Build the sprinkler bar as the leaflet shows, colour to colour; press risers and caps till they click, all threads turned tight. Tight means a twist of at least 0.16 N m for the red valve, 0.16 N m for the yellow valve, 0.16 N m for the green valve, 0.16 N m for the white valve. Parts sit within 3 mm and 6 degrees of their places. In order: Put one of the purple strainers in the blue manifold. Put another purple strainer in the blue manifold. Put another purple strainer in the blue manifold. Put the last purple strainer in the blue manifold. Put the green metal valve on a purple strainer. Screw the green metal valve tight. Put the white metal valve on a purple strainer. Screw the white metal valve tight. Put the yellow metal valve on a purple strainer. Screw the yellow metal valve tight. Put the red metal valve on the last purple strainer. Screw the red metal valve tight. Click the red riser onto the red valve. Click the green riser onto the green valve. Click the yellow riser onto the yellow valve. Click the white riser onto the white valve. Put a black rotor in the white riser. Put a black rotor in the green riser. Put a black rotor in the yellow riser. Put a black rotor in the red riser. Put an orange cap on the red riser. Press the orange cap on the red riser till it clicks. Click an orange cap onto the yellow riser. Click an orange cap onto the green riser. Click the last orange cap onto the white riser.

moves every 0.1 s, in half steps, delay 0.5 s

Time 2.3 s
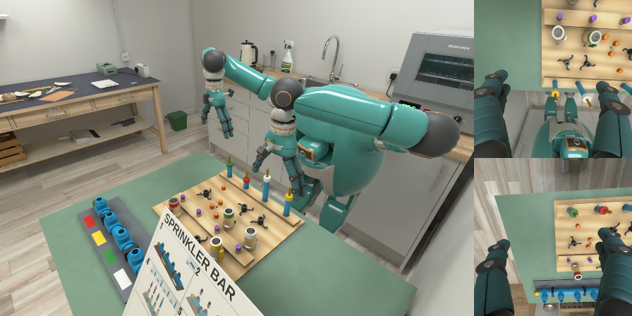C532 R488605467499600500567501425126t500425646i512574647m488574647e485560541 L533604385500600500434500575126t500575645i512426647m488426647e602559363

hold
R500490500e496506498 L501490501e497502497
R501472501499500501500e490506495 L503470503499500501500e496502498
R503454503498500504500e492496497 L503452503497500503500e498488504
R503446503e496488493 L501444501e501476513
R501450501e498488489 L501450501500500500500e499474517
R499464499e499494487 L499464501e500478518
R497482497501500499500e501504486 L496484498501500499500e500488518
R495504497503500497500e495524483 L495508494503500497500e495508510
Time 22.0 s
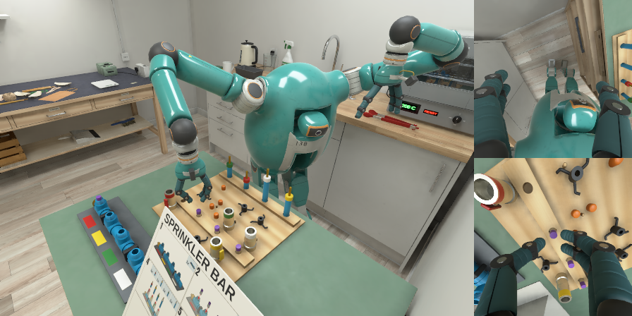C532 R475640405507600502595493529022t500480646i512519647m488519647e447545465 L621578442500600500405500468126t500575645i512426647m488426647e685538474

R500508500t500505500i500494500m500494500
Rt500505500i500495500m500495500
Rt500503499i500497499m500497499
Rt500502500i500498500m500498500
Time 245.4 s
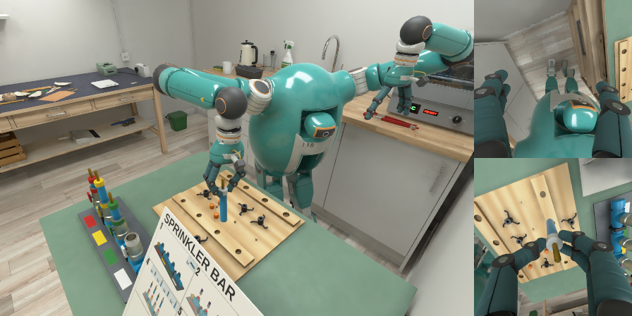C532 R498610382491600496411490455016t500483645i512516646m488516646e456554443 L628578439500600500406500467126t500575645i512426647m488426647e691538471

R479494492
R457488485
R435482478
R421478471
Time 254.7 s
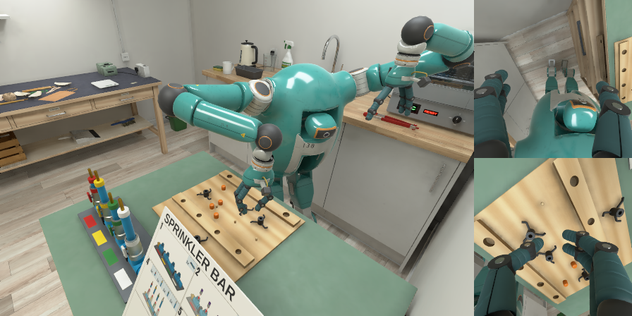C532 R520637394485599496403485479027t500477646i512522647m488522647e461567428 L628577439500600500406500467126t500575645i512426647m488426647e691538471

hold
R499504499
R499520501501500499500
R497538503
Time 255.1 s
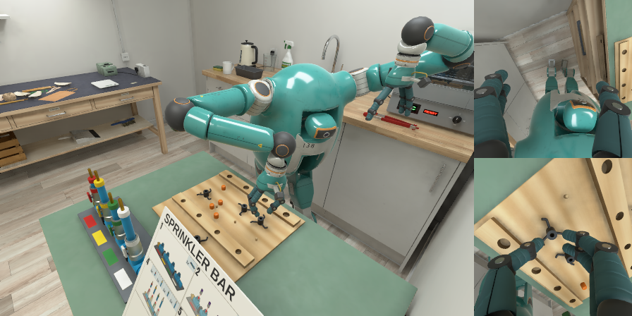C532 R528643398485599497403485482027t500477646i512522647m488522647e466573421 L628578439500600500406500467126t500575645i512426647m488426647e691538471

R496540501
R497534500t500504500i500496500m500496500
R500522500t500505500i500495500m500495500
Rt500505500i500495500m500495500
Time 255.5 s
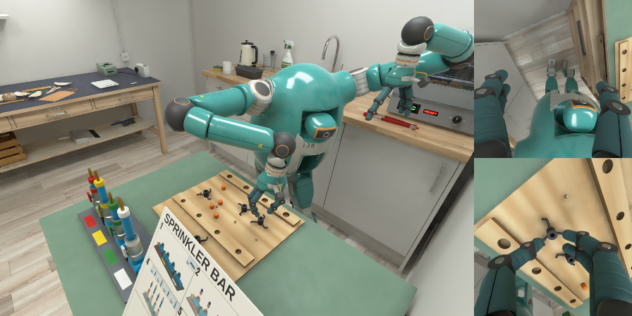C532 R528644398485599497403485482027t500477646i512522647m488522647e466574421 L628578439500600500406500467126t500575645i512426647m488426647e691538471

R500502500t500505500i500495500m500495500
Rt500502500i500498500m500498500
Rt500504499i500497499m500497499
Rt500507497i500495498m500494498
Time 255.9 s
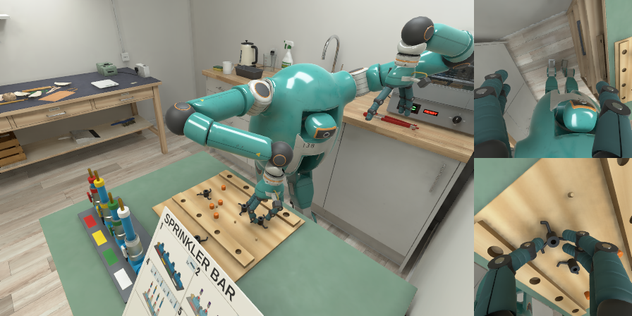C532 R528652398486599498403485482024t500479646i512520647m488520647e466578421 L628578439500600500406500467126t500575645i512426647m488426647e691538471

Rt500504498i500497499m500496498
Rt500503499m500496499
hold
Rt500504499i500498500m500496499
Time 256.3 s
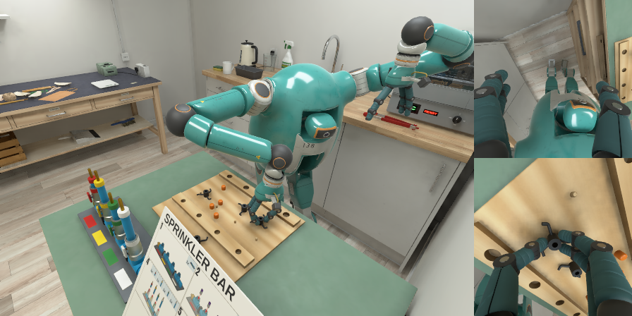C532 R528653398486599498403485482015t500484646i512516647m488516647e466578421 L628578439500600500406500467126t500575645i512426647m488426647e691538471

R499496499t500505498m500495498
R488478495i500497499
R474458488500498500500
R453442480500494500500m500495499
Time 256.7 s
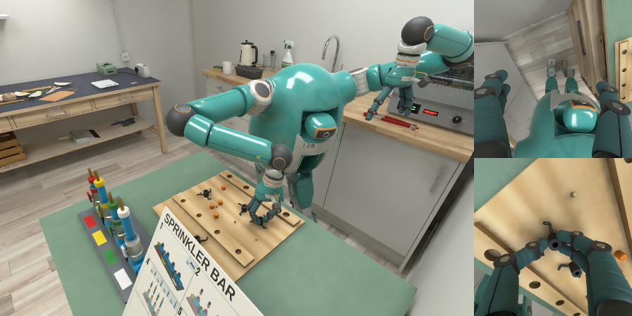C532 R528653398486599498403485482012t500485645i512514646m488515646e466578421 L628578439500600500406500467126t500575645i512426647m488426647e691538471

R434436473500492500500
R425434470500492500500
R424436468501494499500
R426438467501494499500
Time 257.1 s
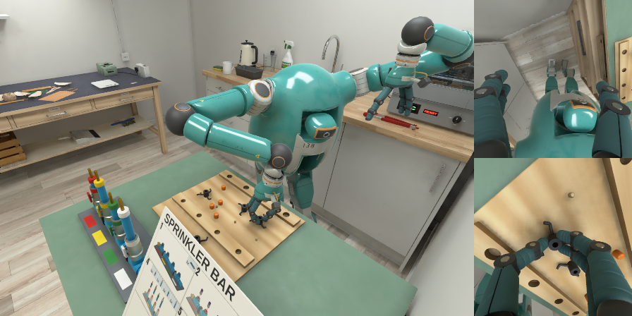C532 R526649397486599498403485482011t500485645i512513646m488515646e464574423 L628578439500600500406500467126t500575645i512426647m488426647e691538471

R424438468500492500500
R421436468499492501500
R423438467499492501500
R423440467500492500500
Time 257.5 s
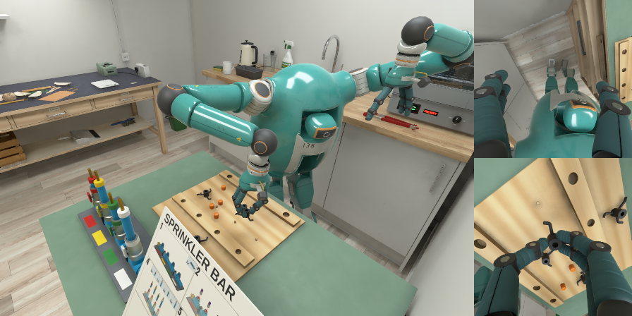C532 R511635391486599497404486476011t500485645i512513646m488515647e457562435 L628578439500600500406500467126t500575645i512426647m488426647e691538471

R421440465500492500500
R421440468500492500500
R421442468500492500500
R421442468500492503500
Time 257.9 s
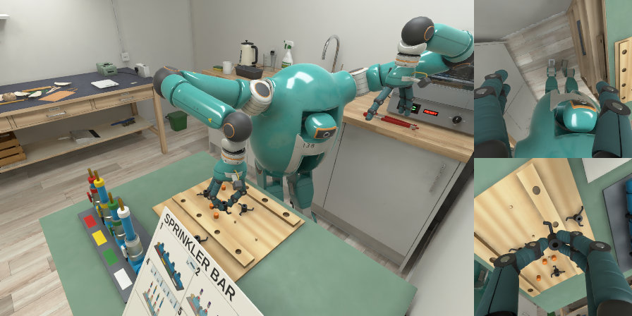C532 R496623384486599496405486472011t500485645i512513646m488515647e455556443 L628578439500600500406500467126t500575645i512426647m488426647e691538471

R421444465500490503500i500497499
R420444464500490500500t500506498m500494498
R420446467500492500500i500496499
R424450468499494501500t500507498m500493498
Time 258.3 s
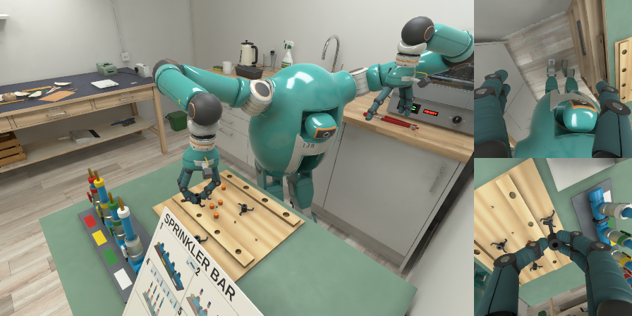C532 R477608376487599496407487466011t500485645i512513646m488515647e454552447 L628578439500600500406500467126t500575645i512426647m488426647e691538471

R432458472499494501500
R446472478500494503500i500495498m500493497e518504468
R463486485500496503500e513502475
R479494492e507504486
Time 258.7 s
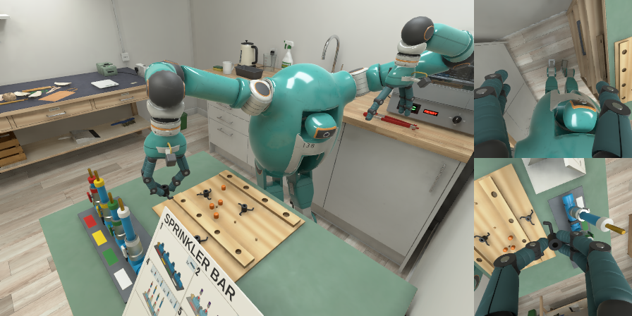C532 R459595368488599495410487459011t500486645i512513646m488515647e456554443 L628578439500600500406500467126t500575645i512426647m488426647e691538471

Re502500496
hold
hold
R495502488501490499500
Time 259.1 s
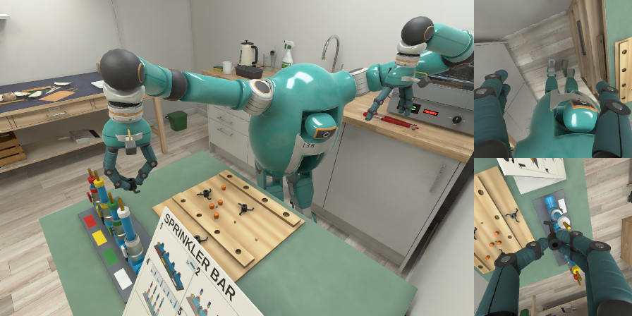C532 R446587362488599494412486455010t500486645i512512646m488514646e459556435 L628578439500600500406500467126t500575645i512426647m488426647e691538471

R491506478502480496500
R493512477502480496500
R494514484501486499500
R496512493501494499500
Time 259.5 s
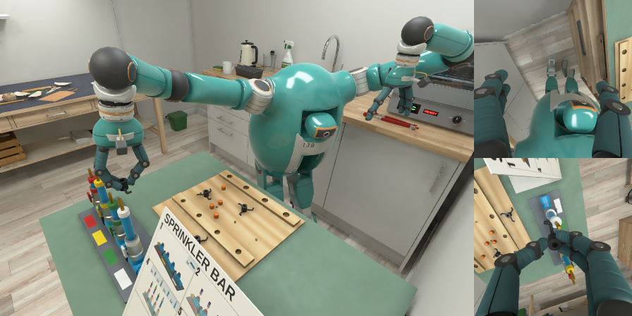C532 R444587362487599494412486455010t500485645i512512645m488514646e459556435 L628578439500600500406500467126t500575645i512426647m488426647e691538471

R499508499
R499508501
R497508503
R499510501
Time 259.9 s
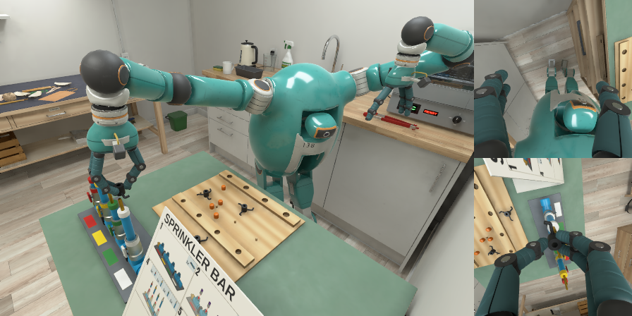C532 R442589358490599494418489445010t500485645i512512645m488514646e463558429 L628578439500600500406500467126t500575645i512426647m488426647e691538471

R500512500
R501508499
hold
hold
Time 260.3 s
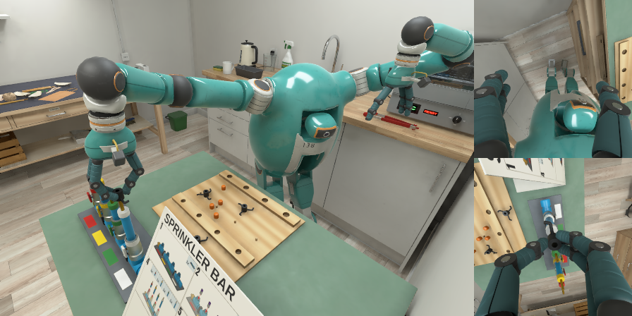C532 R442591357491599495418489443010t500485645i512512645m488514646e463559429 L628578439500600500406500467126t500575645i512426647m488426647e691538471

R500512500
R500522500
R500526500
R500524500
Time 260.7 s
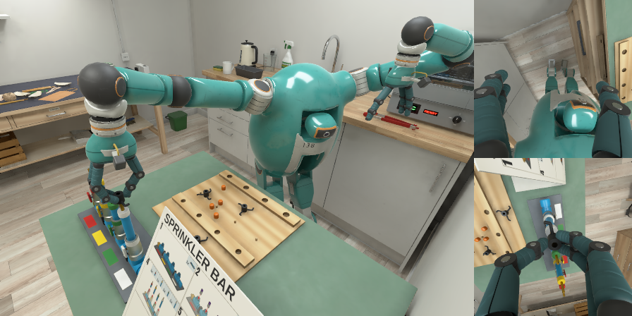C532 R442593358491599495418489443010t500485645i512512645m488514646e462559430 L628578439500600500406500467126t500575645i512426647m488426647e691538471

R500516500
R500506500t500506498i500497499m500496499
R500504500t500502500i500499500m500499500
Rt500499500i500501500m500501500
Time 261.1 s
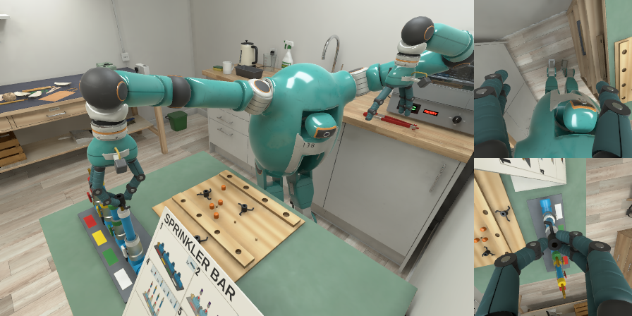C532 R442596358491599495418489443010t500485645i512512645m488514646e461560431 L628578439500600500406500467126t500575645i512426647m488426647e691538471

Rt500498500i500502500m500502500
Rt500497500i500503500m500503500
Rt500496500i500504500m500504500
Rt500494500i500506501m500505500
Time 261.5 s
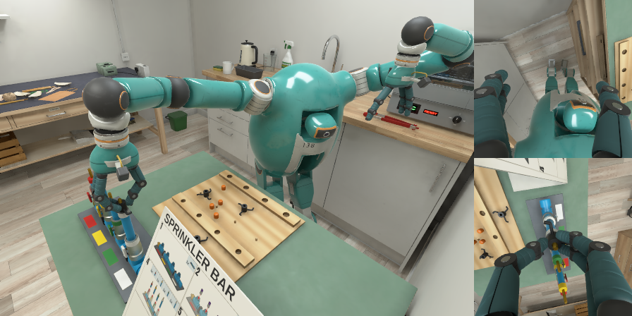C532 R442599358491599495418489443011t500485645i512512646m488514646e460560432 L628578439500600500406500467126t500575645i512426647m488426647e691538471

Ri500506501
hold
R500496500
R500474500m500501500
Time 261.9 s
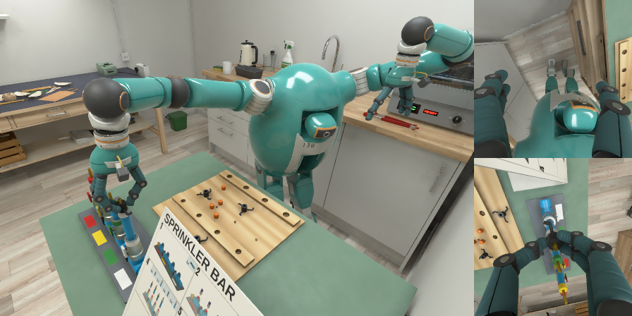C532 R442599358491599495418490443016t500483646i512515646m488517646e460560432 L628578439500600500406500467126t500575645i512426647m488426647e691538471

R504450502500498500500
R519448513500486500500
R535462525500474500500
R542488532500468500500
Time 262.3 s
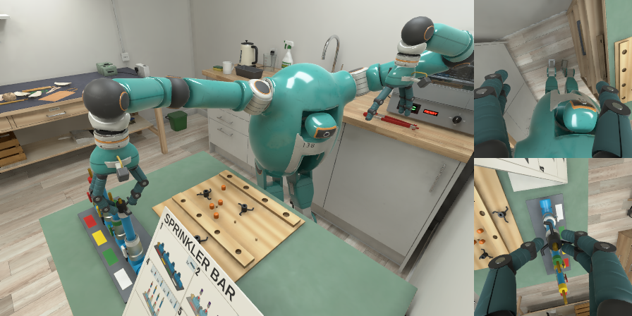C532 R442599358491599495418490443026t500478646i512520647m488521646e460560432 L628578439500600500406500467126t500575645i512426647m488426647e691538471

R546514534500464500500
R549536534500462500500
R552552534500464500500
R552568534500464497500
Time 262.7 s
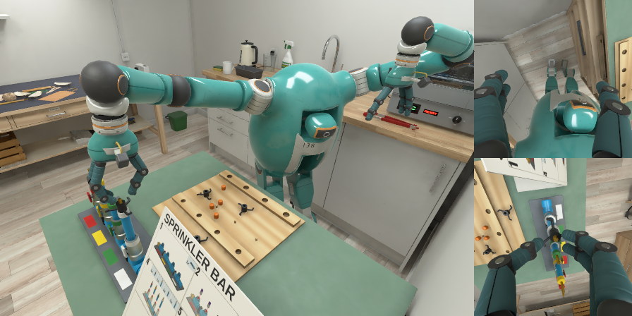C532 R445590359491599494423489437027t500477646i512521647m488522647e460558434 L628578438500600500406500467126t500575645i512426647m488426647e691538471

R549580534500464497500
R543588531501468499500
R538592528501472499500
R533598522499474499500
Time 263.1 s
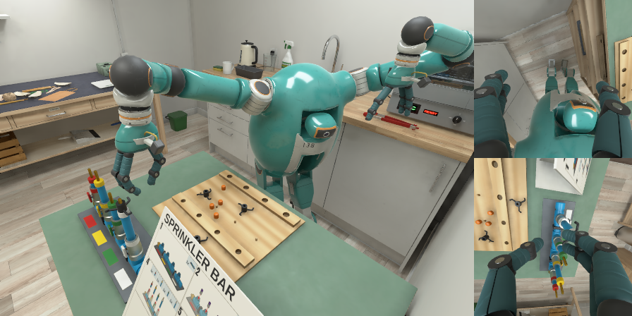C532 R455595367492599492443489419027t500477646i512521647m488522647e454552446 L628578439500600500406500467126t500575645i512426647m488426647e691538471

R527598519499478499500
R522594516500484500500
R519588513500486500500
R514570509500490500500
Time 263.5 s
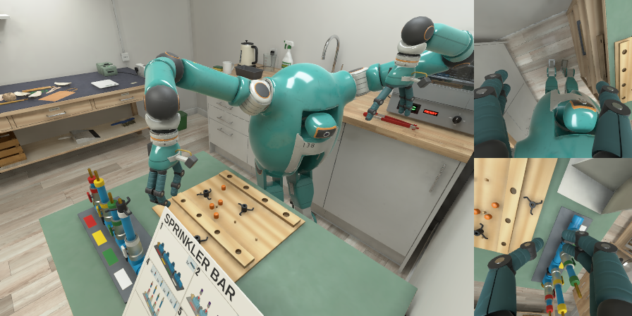C532 R466613374495599491465490407027t500477646i512521647m488522647e453548453 L628578439500600500406500467126t500575645i512426647m488426647e691538471

R508550506500494500500
R503526503
hold
R500500500
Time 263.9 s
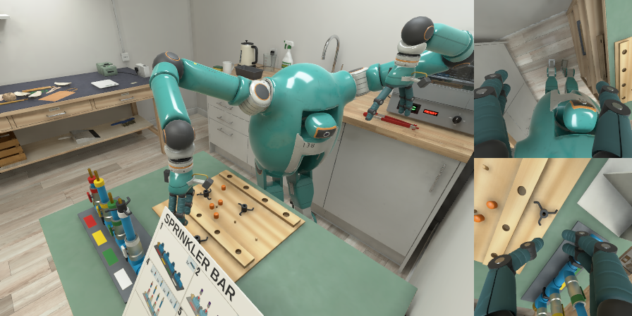C532 R472634379497599490480490403027t500477646i512521647m488522647e453550452 L628578439500600500406500467126t500575645i512426647m488426647e691538471

hold
R501504499
R516518497
R531534496
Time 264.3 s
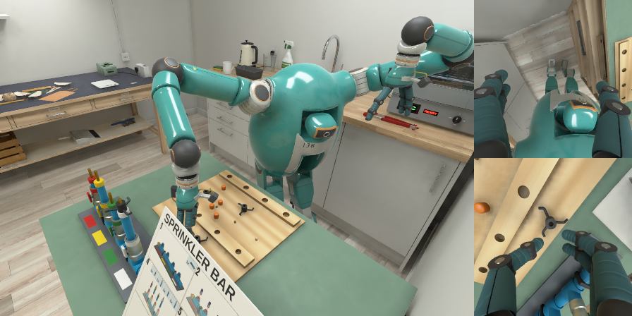C532 R473643380498599490484490402027t500477646i512521647m488522647e453552450 L628578439500600500406500467126t500575645i512426647m488426647e691538471

R524540497501500501500
R510536499t500505500i500496500m500496500
R503524500i500495500m500495500
R500510500t500506500i500495500m500495500
R500502500t500505500i500495500m500495500
